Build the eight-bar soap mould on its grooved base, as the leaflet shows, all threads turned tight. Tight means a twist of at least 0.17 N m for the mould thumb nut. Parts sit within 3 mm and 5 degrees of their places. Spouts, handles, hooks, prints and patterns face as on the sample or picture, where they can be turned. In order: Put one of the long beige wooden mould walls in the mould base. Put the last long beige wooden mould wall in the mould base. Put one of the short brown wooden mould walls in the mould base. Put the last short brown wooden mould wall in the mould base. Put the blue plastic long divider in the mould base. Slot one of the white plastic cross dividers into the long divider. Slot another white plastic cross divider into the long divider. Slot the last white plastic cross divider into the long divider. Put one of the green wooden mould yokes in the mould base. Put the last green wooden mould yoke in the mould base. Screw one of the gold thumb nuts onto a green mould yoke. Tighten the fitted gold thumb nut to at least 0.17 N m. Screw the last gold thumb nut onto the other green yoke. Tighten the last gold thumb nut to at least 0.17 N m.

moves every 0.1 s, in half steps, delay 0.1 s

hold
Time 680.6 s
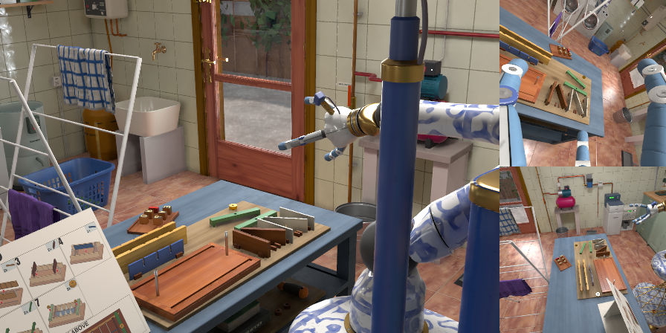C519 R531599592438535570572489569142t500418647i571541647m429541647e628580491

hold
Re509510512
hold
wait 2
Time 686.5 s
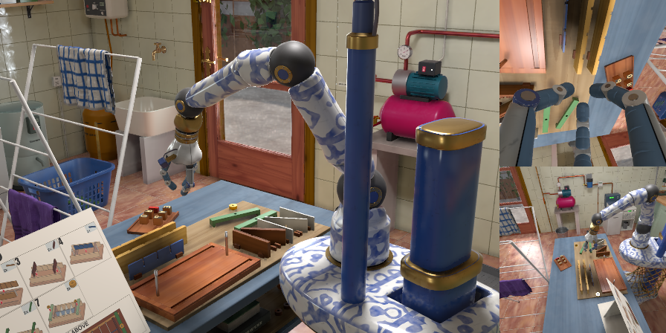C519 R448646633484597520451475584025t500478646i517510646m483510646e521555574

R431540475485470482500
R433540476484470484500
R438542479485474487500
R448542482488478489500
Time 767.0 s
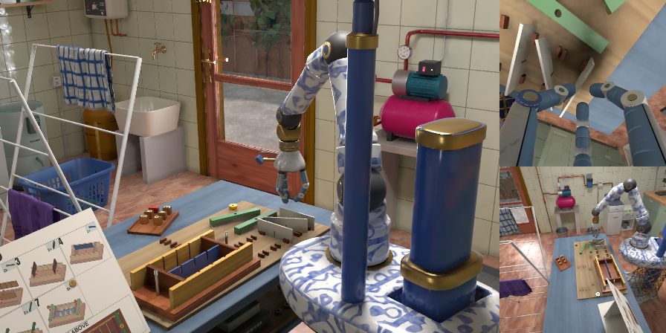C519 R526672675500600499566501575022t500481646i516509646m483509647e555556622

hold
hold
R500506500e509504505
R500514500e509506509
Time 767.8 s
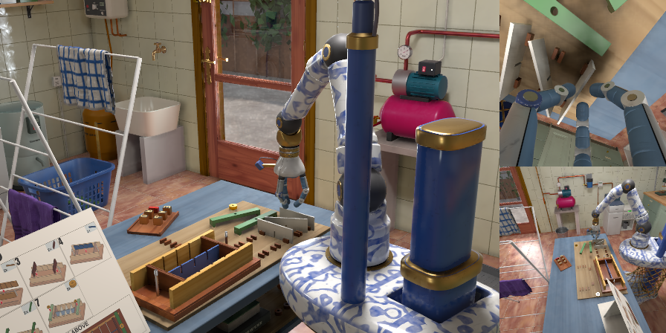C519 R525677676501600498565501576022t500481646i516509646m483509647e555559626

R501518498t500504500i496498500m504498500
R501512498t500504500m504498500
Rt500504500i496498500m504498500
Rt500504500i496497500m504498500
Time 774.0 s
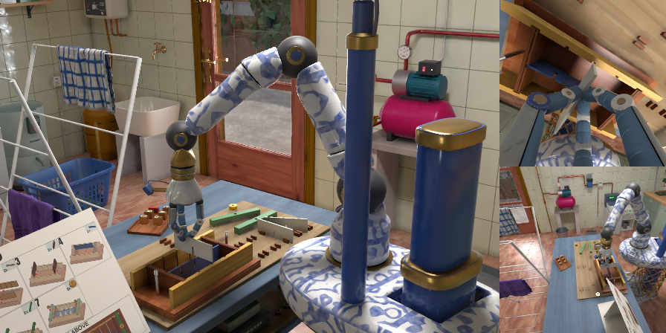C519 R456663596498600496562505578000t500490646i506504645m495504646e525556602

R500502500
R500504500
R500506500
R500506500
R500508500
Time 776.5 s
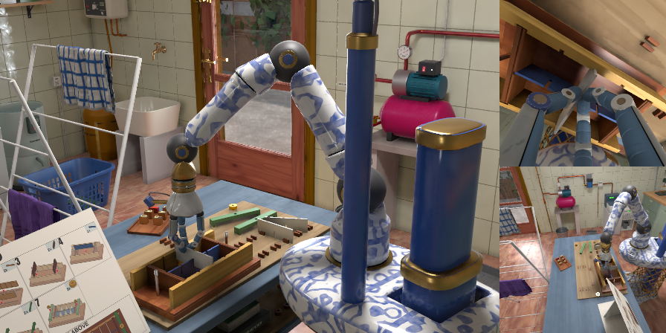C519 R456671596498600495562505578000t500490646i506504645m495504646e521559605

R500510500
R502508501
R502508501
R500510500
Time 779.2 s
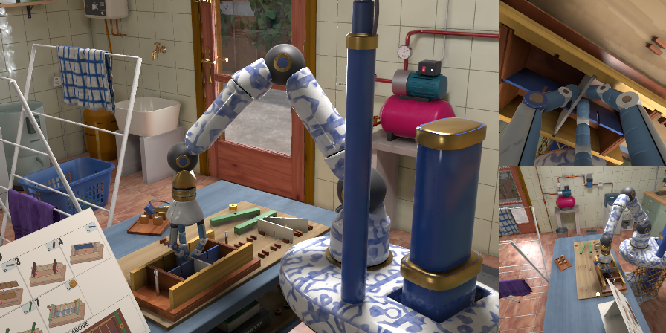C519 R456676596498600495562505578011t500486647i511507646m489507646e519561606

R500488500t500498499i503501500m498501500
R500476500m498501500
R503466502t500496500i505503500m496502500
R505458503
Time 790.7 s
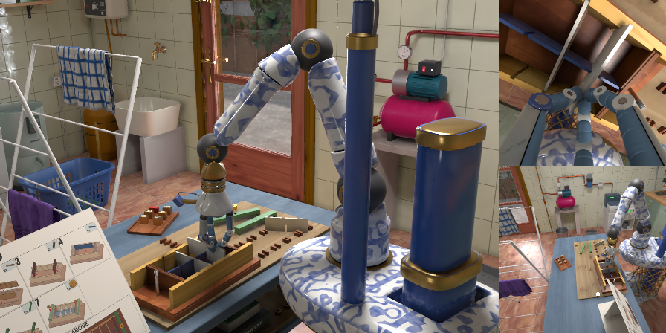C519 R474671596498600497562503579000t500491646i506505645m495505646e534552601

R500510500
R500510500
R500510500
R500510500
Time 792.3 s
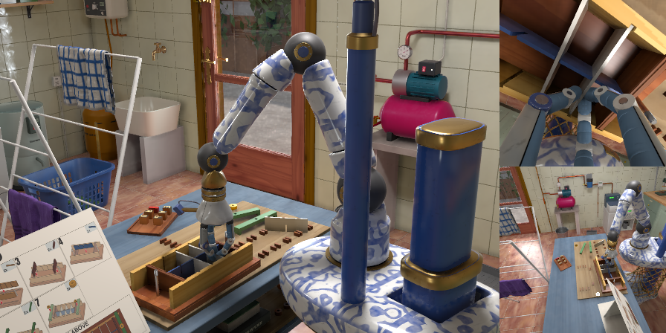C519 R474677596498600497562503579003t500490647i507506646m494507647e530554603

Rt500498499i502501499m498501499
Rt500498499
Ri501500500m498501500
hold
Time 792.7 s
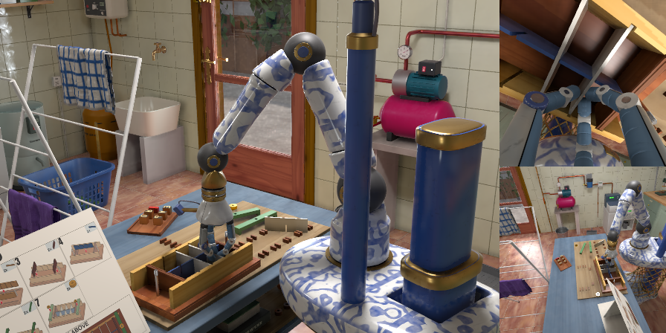C519 R474677596498600497562503579008t500487646i509507645m492507645e530554603

Ri501500501m498500501
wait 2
R500496500m498500500
R500490500t500498500i503501500m497501500
R500480500m497501500
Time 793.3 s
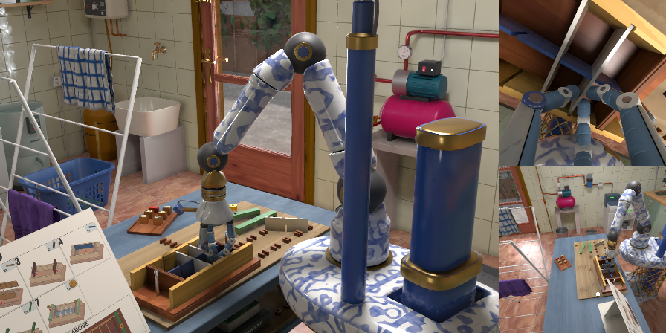C519 R474676596498600497562503579010t500486646i510507646m490507646e530554603

R502470501t500497501i504501501m496501501
R504458505t500496501i504502501m496501501
R507452513500498500500m496501500
R515454527500494500500t500498500
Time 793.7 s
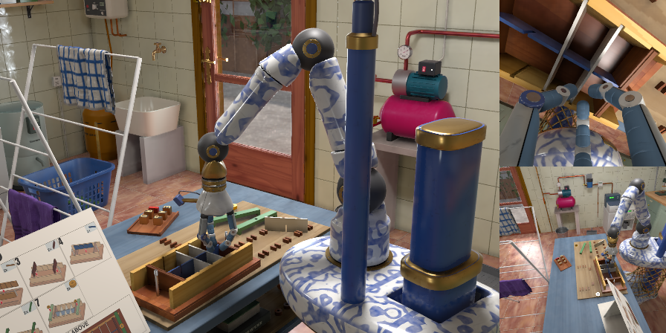C519 R474669596498600497562503579019t500482647i515509647m485509647e535552601

R525464541500492500500i501500500
R539478561501488498500e537490500
R547492577501484498500e532494509
R553502589501482498500
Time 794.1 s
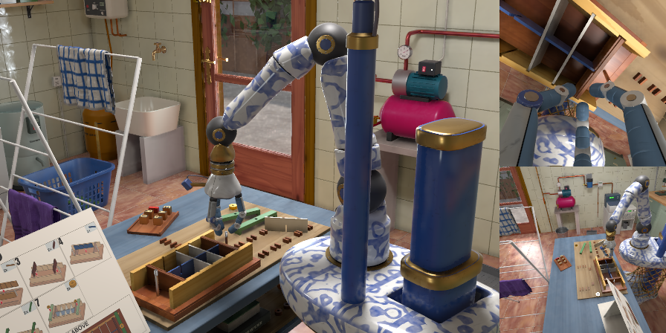C519 R481663606499600498556503583022t500481647i516509647m483509646e543549598

R558508592501480498500
R561510596501480498500
R561510596501480498500
R561510596501480498500
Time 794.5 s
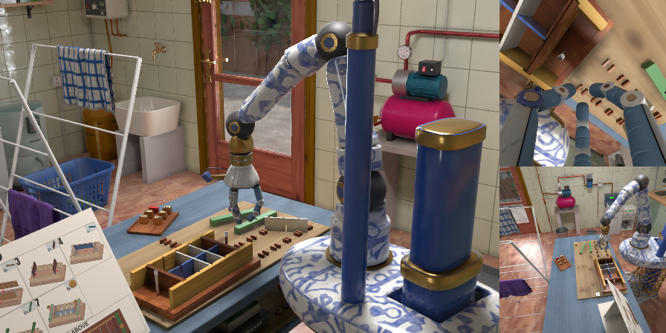C519 R492664626499600497544503590022t500481647i516509647m483509646e548549601

R561510596503480499500
R559510595503480499500
R558510592503480499500
R553514585502482497500
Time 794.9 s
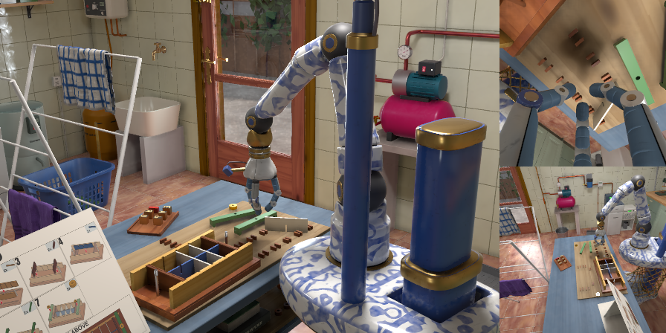C519 R505666646500600498530502595022t500481647i516509647m483509646e552550608

R546520574504484497500e519518547
R535522556503488499500e518518542
R526520540503492499500
R514518524501494498500
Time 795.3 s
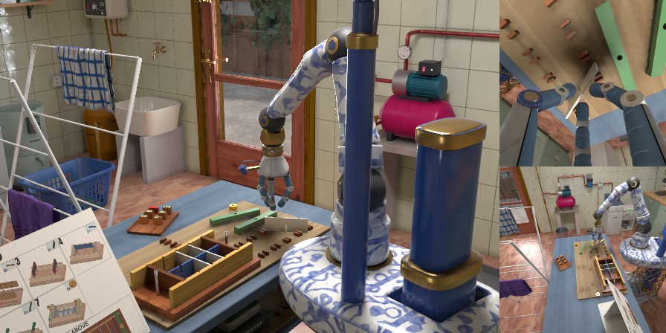C519 R514671660501600498520501598022t500481647i516509647m483509646e556554617

R506514510
R502508501
hold
hold
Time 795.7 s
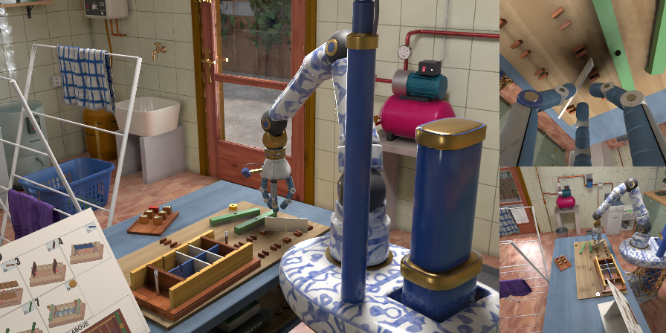C519 R515673662502600499518501598022t500481647i516509647m483509646e556555621

hold
R500506500
R498514499502500501500
R498522499
R501526498
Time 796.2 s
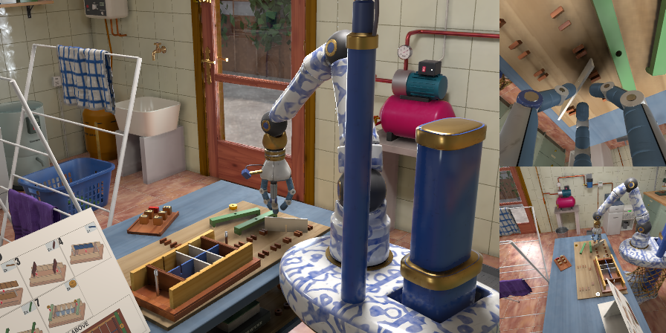C519 R515674662501600499518500598022t500481647i516509647m483509646e556556621

R501528498
R500524500t500503500i497498500m502499500
R500518500t500505500i495497500m504498500
R500512500t500505500m504498500
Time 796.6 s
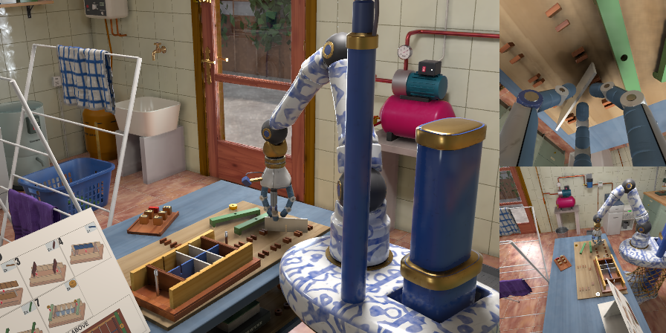C519 R515680662501600499518500598021t500482647i516509647m484509646e555558625

Rt500505500i495497500m504498500
Rt500505500i495497500m504498500
Rt500505500i495497500m504498500
Rt500501500i499499500m504497500
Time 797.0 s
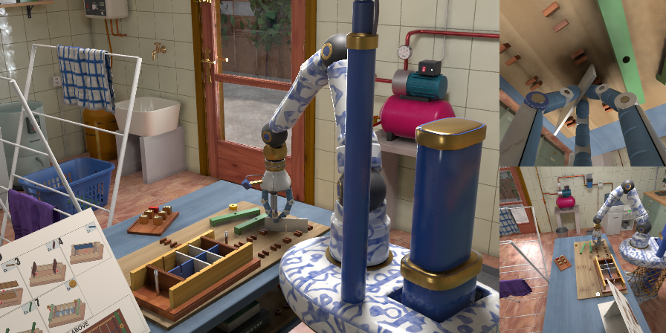C519 R515682662501600500518500598009t500488647i510506647m488507647e554558626

Rm505497500
Rt500499499m505497499
Rm506496499
Rt500506497i493496496m505496496
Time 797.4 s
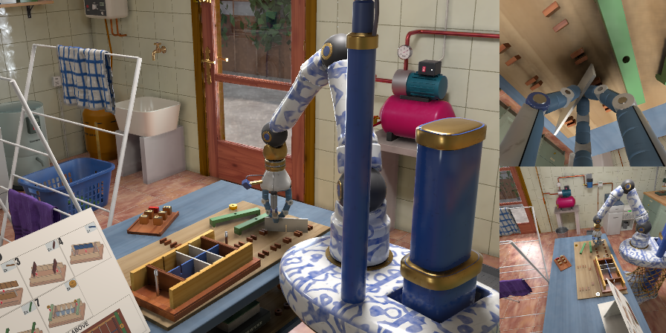C519 R515682662501600500518500598006t500488647i509506648m492505647e554558625

Rt500513494i485491491m513492491
Rt500519490i478487484m519488484
Rt500519489i479487484m521487483
Rt500518490i479487484m520487484
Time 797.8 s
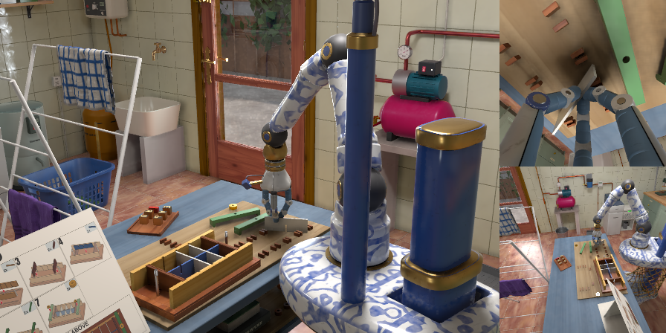C519 R515682662501600500518500598001t500489646i506504646m495504646e554558625

hold
hold
R500496500
R500490500
R500488500
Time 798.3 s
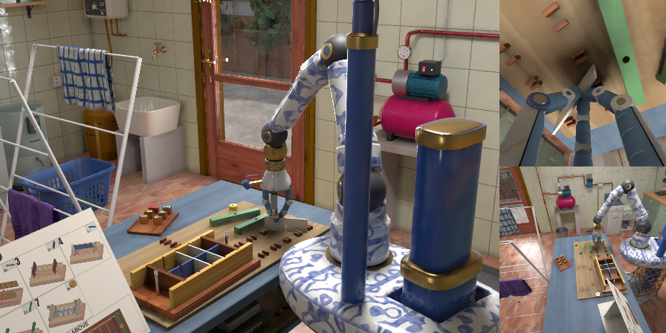C519 R515681662501600500518500598000t500490646i506504646m495504646e554558625

R500488500
R500488500
R500488500
R500488500
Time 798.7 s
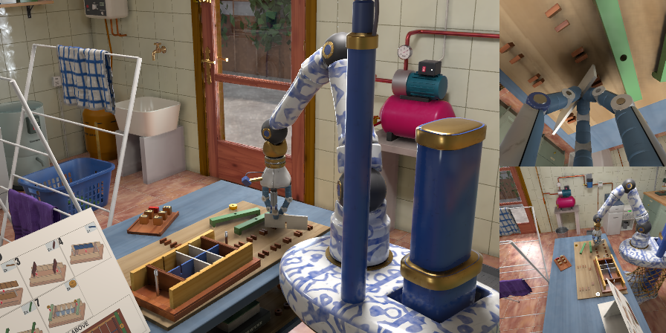C519 R515679662501600500518500598000t500490646i506504646m495504646e555557624

R500488500
R500488500
R500488500m519488485
hold
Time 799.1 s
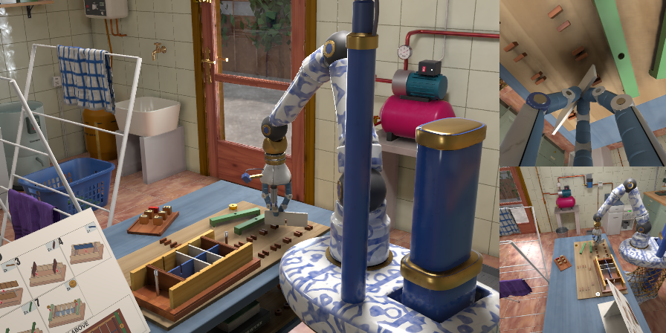C519 R515677662501600500518500598000t500490646i506504646m495504646e555556622

hold
hold
R496496495500502500500
R490490490
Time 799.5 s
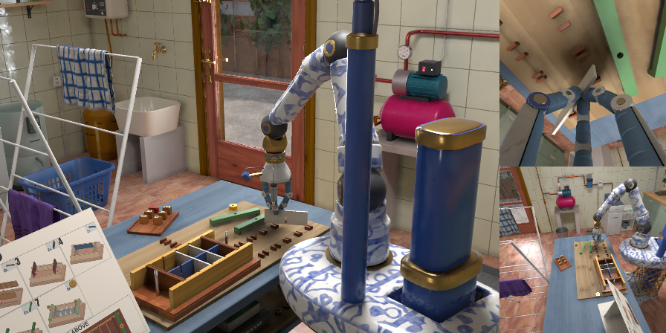C519 R515676662501600500518500598000t500490646i506504646m495504646e555556622

R479484477500504500500
R469478465499506502500
R455472450499510502500t500518489m520488484
R446468437498512499500
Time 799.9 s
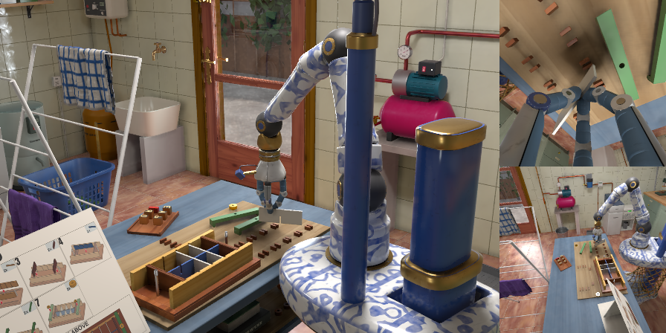C519 R510672656501600500522500598000t500490646i506504646m495504646e554554618

R436464430498512499500
R432464425497512501500
R430464424497514501500
R432464425497514501500e486494472
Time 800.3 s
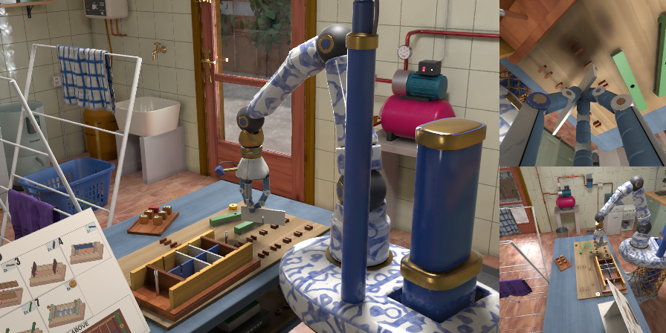C519 R497665641501600499531501595000t500490646i506504646m495504645e549551609

R430464424497514501500e488496477
R433464423497514501500e484496480
R431464422498514499500e479498484
R431464422498514499500e477500487
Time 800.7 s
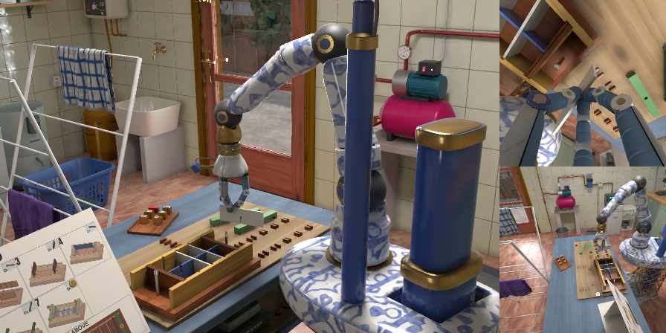C519 R482657625501600498541502591000t500490646i506504646m495504645e546550603

R430464424497514501500e474504493
R430464424499514502500e472504496
R430464424499514502500
R433466423497514501500
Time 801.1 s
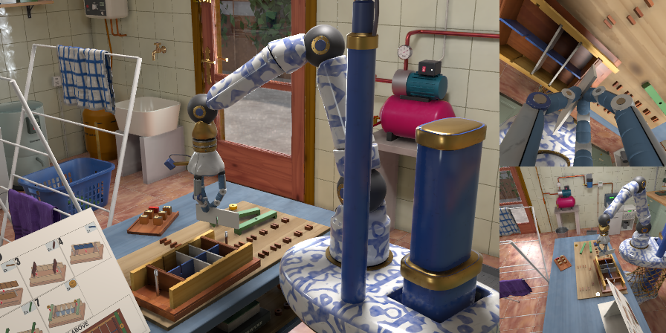C519 R468649609500600498550502587000t500490646i506504646m495504645e540550601

R434468426497512501500
R436474430497512501500
R445488439498510499500
R457504451500510500500
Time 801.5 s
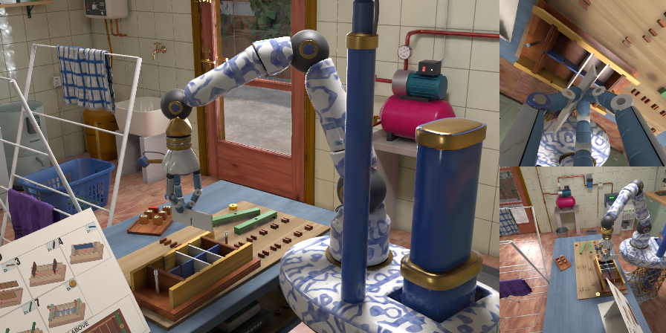C519 R454643594500600496558503582000t500490646i506504646m495504645e532553601

R470526467499506502500
R482542479499504502500
R491558491
R497564496e476518514
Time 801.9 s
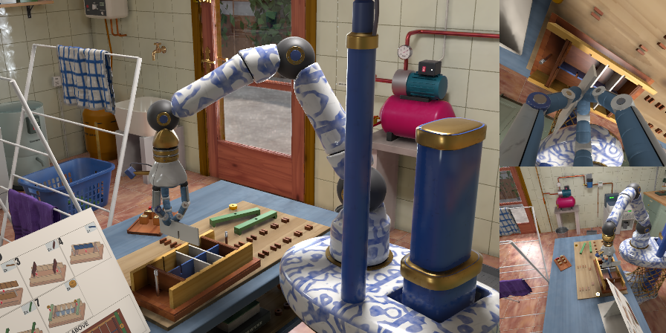C519 R448650587500600496561503579000t500490646i506504646m495504645e524557601

R502558501e480516516
R503546499e484514512
R501532498
R500520500
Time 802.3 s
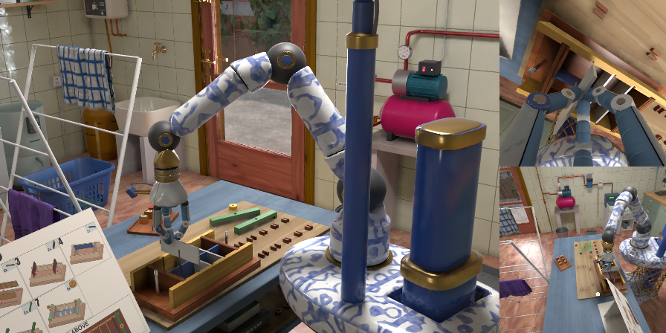C519 R448661587500600496561503579000t500490646i506504646m495504645e519560604

R502508501
hold
hold
hold
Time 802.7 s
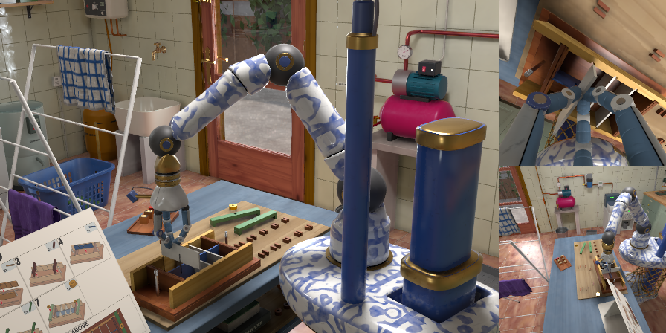C519 R448663587500600496561503579000t500490646i506504646m495504645e518561604

R500502500
R498504499
R498506499
R500506500
R502508501
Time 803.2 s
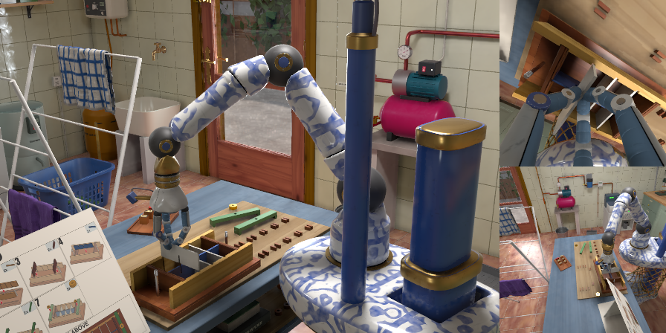C519 R448664587500600496561503579000t500490646i506504646m495504645e518561604

R500508500
R500506500
R500504500
hold
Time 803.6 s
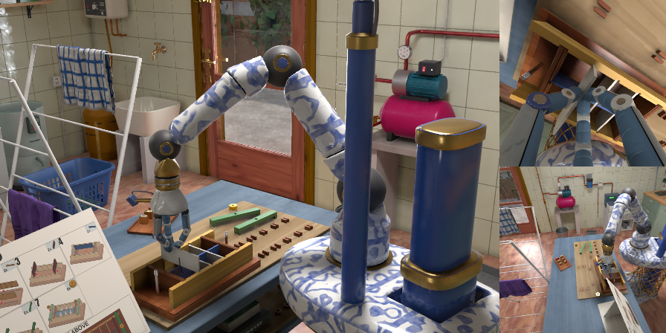C519 R448666587500600496561503579000t500490646i506504646m495504645e517562604

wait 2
R500502500
R500506500
R500508500
R502508501
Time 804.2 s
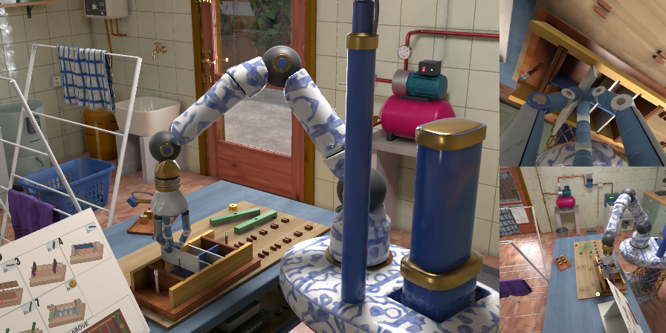C519 R448666587500600496561503579000t500490646i506504646m495504645e516562605

R502510501
R500510500
R500510500
R500510500
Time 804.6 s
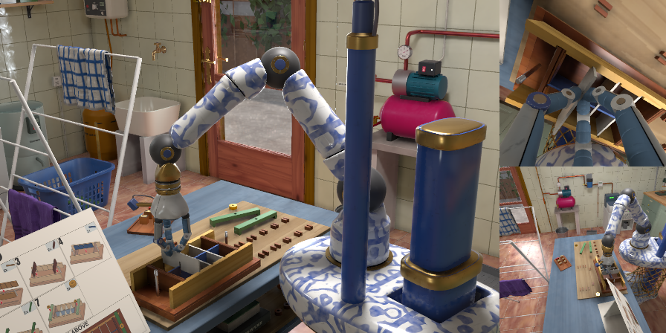C519 R448669587500600496561503579000t500490646i506504646m495504645e516563605

R500510500
R501510498
R501510498
R500510500
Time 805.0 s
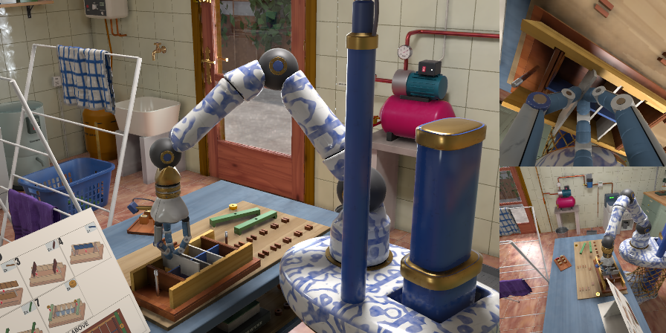C519 R448671587500600496561503579000t500490646i506504646m495504645e515563605

R500510500
R500510500
R500510500
R500510500
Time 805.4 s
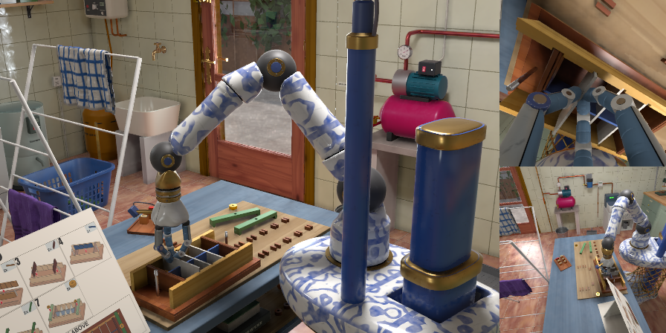C519 R448673587500600496561503579000t500490646i506504646m495504645e513564605

R500510500
R500510500
R500510500
R500510500
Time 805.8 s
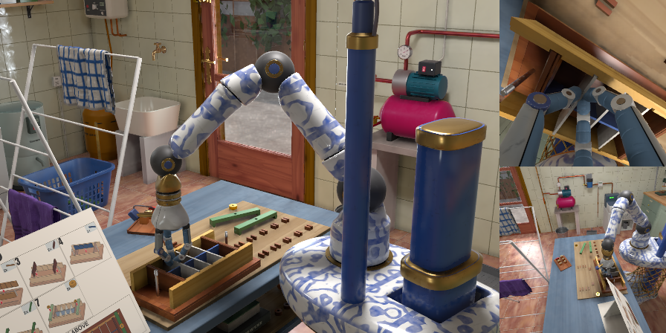C519 R448675587500600496561503579000t500490646i506504646m495504645e512565605

R500506500
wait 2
Rt500509495i489493493m511493493
Rt500501500i499500500m501500500
Rt500499500i501500500m499500500
Rt500499500i501501500m499501500
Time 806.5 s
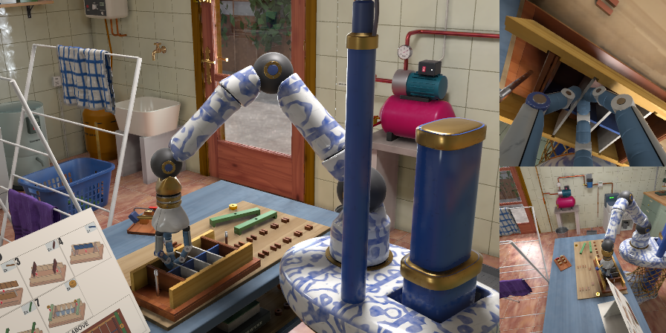C519 R448677587500600496561503579002t500489646i507505646m494505646e512566605

Rt500498499i502500499m498500499
Ri502500499m498500499
Rt500498499
Rt500499500i501500500m499500500
R500500500t500501500
hold
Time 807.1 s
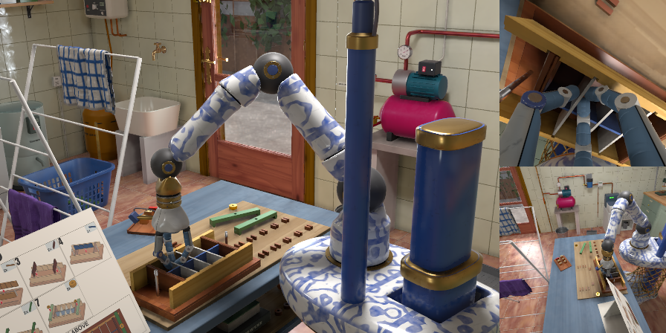C519 R448677587500600496561503579007t500487646i509506645m492506645e512566605

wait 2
R502496501
R500490500t500499500i503501500m498501500
R500480500i502501500
R499468502t500498500i503501500m498501500
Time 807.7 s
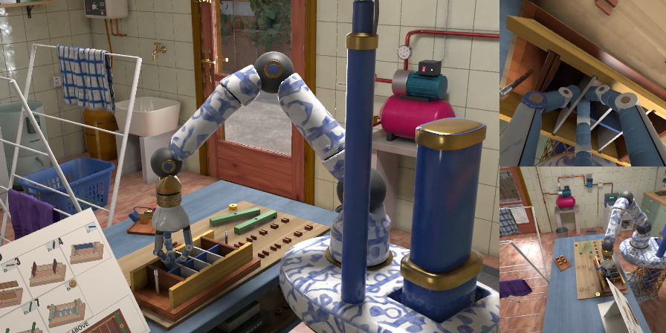C519 R448675587500600496561503579008t500487646i510507646m491507645e512565605

R503458506500498500500t500492501i508504501m491504501
R506452515500496500500t500487501i513507501m487507501
R510456531500490500500t500486501i514507501m485508501
R517466548500484500500t500490500e532488520
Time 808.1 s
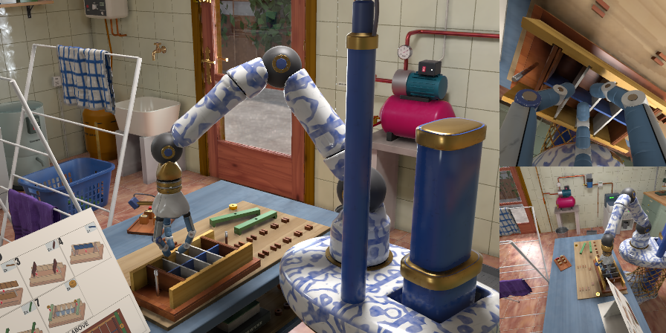C519 R449667589499600496559504581028t500477647i519511646m482511646e516562605

R525482569501476498500e534492530
R532496587502472501500e533494535
R538506597502468501500i501501500m499500500e533498539
R539510602502464501500
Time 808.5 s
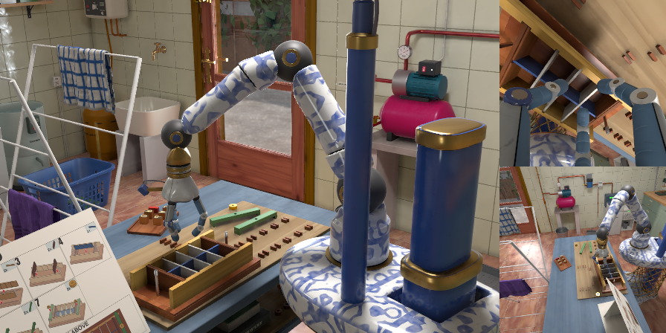C519 R454664604500600497544503590044t500470647i526515647m474516647e524560610

R539514607503464499500
R539514607502464501500
R539514607500464500500
R539514607502464501500
